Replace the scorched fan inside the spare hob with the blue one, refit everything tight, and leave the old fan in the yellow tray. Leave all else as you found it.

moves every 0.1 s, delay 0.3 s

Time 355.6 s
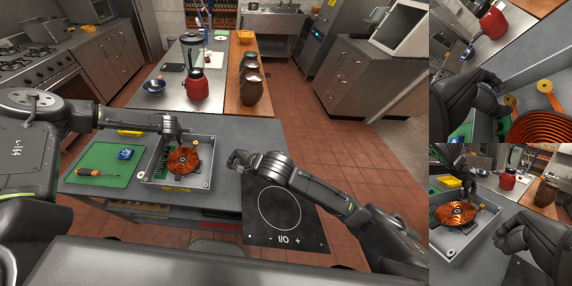C552 R515619316456590498495500600000t513535602i520541605m505540605r492535551l482534546e601602262 L458634364499600498508498400036t513485605i520436605m505436605r491466555l482467550e406550305 E506551

L499498502501537499500e503495502
L500499503502536499500
L501500502502539499500e494537494
L500502500501541499500
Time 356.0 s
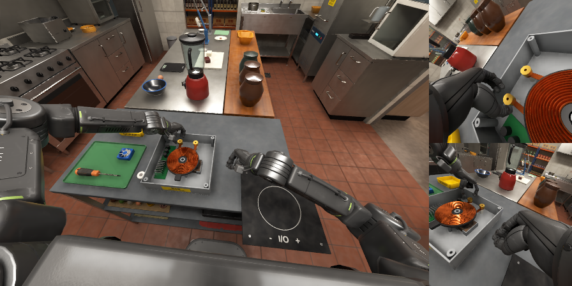C552 R515619316456590498495500600000t513535602i520541605m505540605r492535551l482534546e601602262 L457635364499600498448498415036t513485605i520436605m505436605r491466555l482467550e400549301 E506551

L499504498500546499500
L500508498500555499500
L501513498500560498500
L502516498501556497500
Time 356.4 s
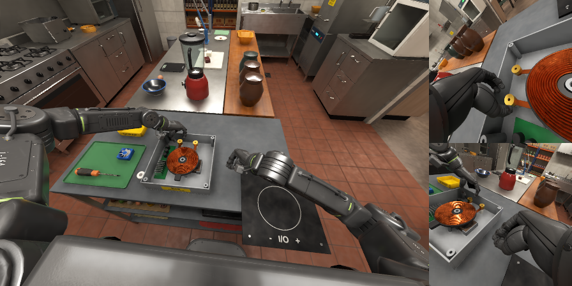C552 R515618316456590498495500600000t513535602i520541605m505540605r492535551l482534546e601602262 L457635365498600499418498443036t513485605i520436605m505436605r491466555l482467550e399556300 E506551

L503515498501544497500
L502510497501527499500
L501504497500514500500
hold
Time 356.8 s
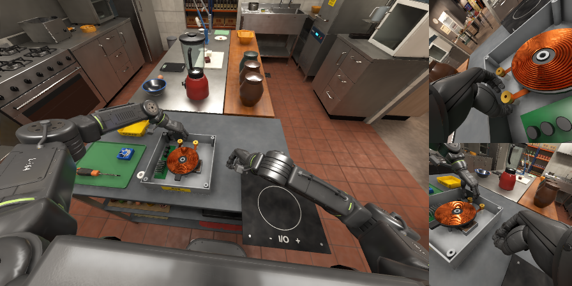C552 R515618316456590498495500600000t513535602i520541605m505540605r492535551l482534546e601602262 L457639365499600500400499499036t513485605i520436605m505436605r491466555l482467550e407568304 E506552

hold
hold
hold
Lt500495500i500504500m500504500
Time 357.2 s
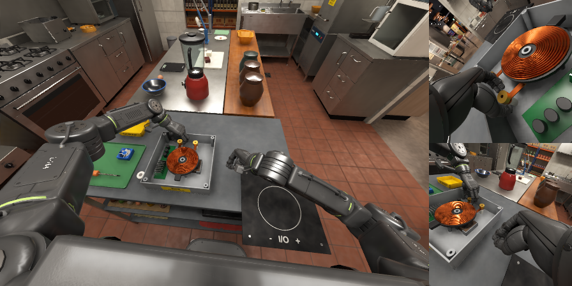C552 R515618316456590498495500600000t513535602i520541605m505540605r492535551l482534546e601602262 L457641365500600500403500523036t513485605i520436605m505436605r491466555l482467550e414571307 E506551

Lt500489500i500510500m500510500
Lt500497499i500501500m500501500
Lt500490498i499504500m500504499r500500499l501500499
Lt500500499i500503500m500503500r500500501l501500500
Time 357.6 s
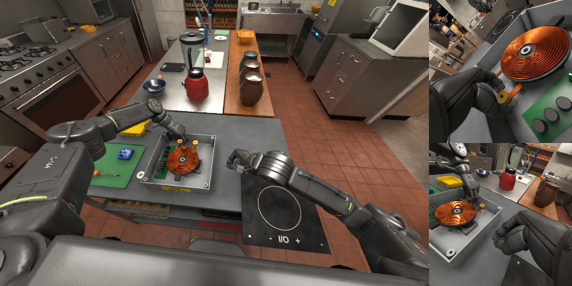C552 R515618316456590498495500600000t513535602i520541605m505540605r492535551l482534546e601602262 L457641365500600500403500524033t513483605i520438605m505438605r491466555l482467550e414571307 E506551

Lt500502500
Li500505500m500504500r500500501
Lt500497499i500502499m500501499
Lt501487497i499505498m500505497r500500498l500499498
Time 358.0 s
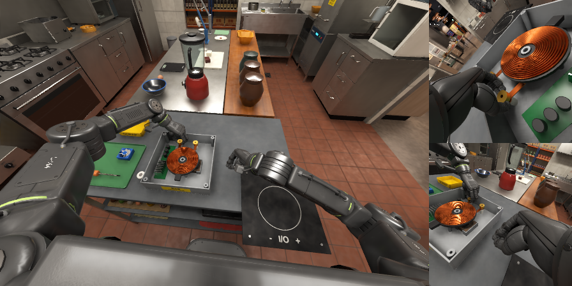C552 R515618316456590498495500600000t513535602i520541605m505540605r492535551l482534546e601602262 L457641365500600500403500523022t513478604i520444605m505444605r491466555l482468550e414571307 E506552

Lt502479494i499509497m500508496l500500498
L500499499500497500500t502479494m500509497r500500497
L500499499500489500500i498511497m500509497l501500498e492496496
L500499498500480500500r500500498
